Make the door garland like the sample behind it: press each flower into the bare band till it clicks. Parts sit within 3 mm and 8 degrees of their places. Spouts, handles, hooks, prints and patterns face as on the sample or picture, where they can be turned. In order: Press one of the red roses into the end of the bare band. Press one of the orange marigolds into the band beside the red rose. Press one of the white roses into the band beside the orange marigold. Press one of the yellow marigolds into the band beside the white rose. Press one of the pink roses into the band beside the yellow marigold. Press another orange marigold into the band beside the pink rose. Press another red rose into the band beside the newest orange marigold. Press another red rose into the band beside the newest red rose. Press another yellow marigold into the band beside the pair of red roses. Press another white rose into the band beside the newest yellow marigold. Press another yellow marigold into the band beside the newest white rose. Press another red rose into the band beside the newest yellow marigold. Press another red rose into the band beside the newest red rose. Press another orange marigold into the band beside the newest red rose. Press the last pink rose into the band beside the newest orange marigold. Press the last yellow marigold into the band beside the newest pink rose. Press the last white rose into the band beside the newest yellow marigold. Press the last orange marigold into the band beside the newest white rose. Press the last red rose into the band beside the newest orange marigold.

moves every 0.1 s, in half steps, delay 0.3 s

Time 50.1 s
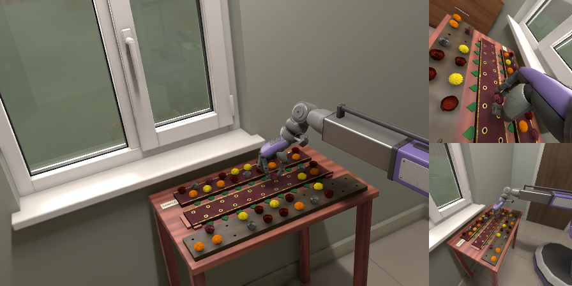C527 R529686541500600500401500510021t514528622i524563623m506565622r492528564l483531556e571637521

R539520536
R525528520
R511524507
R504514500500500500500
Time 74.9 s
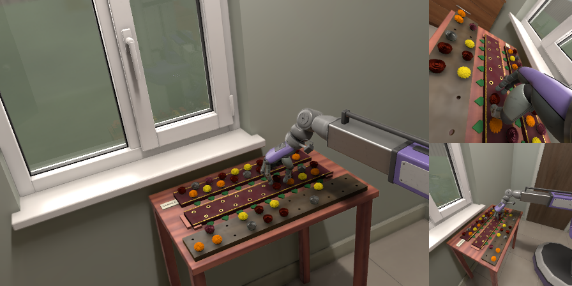C527 R530689535500600500401500510040t515520621i525574623m507576622r492528569l483531560e574640514

R600500477r500501503l500502505
R587504480r500501503l500501502
R561508485l500501502
R535508491
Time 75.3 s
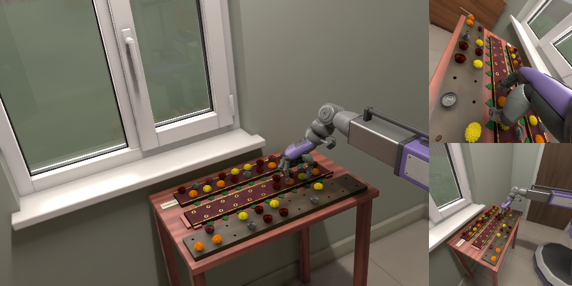C527 R549687531500600500401500510046t515517621i524577623m507578623r491531576l482531568e592639509

R516506496
hold
hold
hold
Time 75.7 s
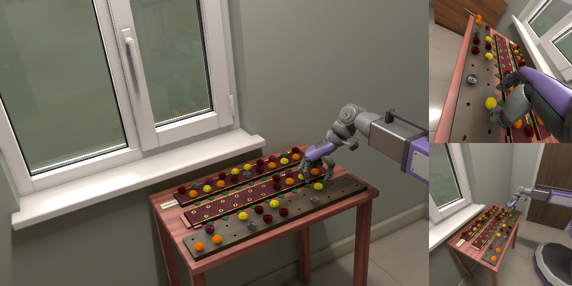C527 R560689528500600500401500510046t515517621i524578623m507578623r491531578l482532570e599640507

R502510499t500502501i500497500m500496500
R504524499t500506501i500493500m500493500
R502528499t500509500i500490500m500490500
R502522499t500511500i500489500m500489500
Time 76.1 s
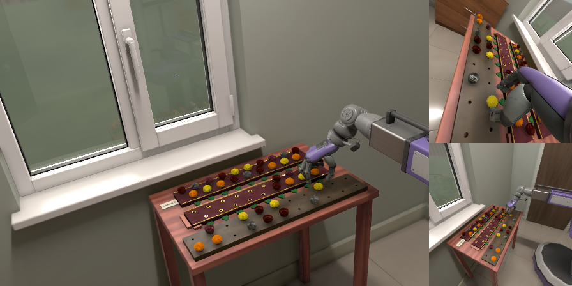C527 R560690528500600500401500510045t515517622i524577623m507578623r491531578l482532570e599641507

R502512499t500511500i500490500m500489500
R502504499t500509500i500495500m500495500
Rt500500499i500499499m499499499
Rt500507497i499496499m499496498r500499498l501500499
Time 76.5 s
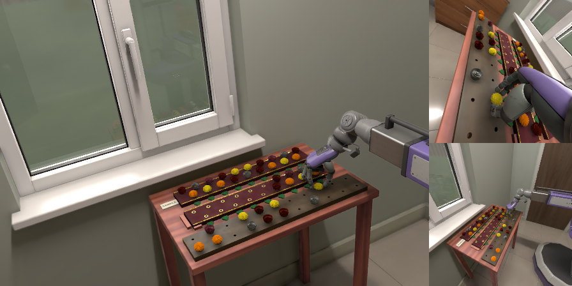C527 R560695528500600500401500510023t515527622i524566623m507566623r491531578l482532570e599645507

Rt501514494i499492498m499492496r500499496l501499497
R502498499t502518494i498491498m500490497l502499496
R502486499t501512497i499494499m500494498r500499496l502499496
R502474499t501511497m500494498r500499496l502500496
R494462502r500499496l501499496
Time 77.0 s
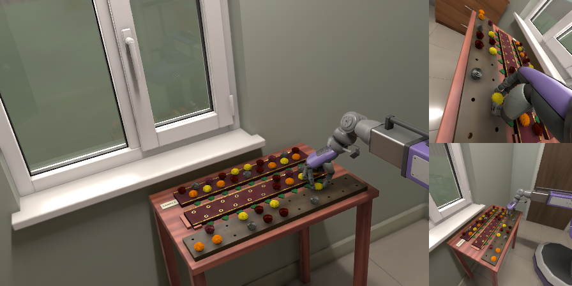C527 R560695528500600500401500510021t515528622i524564623m506565623r491531576l482532568e599645507

R483456506r500499496l501499496
R458462514r500499496l500499496
R433474521
R411488530r500499496l500500498
